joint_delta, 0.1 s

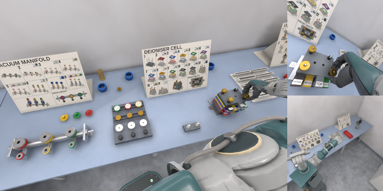R joints 30 107 -95 78 39 13 79, 228 -716 131, 1 -1 -100, 85 -52 1, 18, tips 14 23 124, 23 57 125, 6 56 125, -10 40 66, -21 39 59. Torso joints 803. Base. Head -27 55. Camera 114 -40 713, 51 -25 -82, -45 -89 0

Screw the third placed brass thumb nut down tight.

R670516451599546179630483t504525493i498488496m499490494r500500497l500500497 B500500500
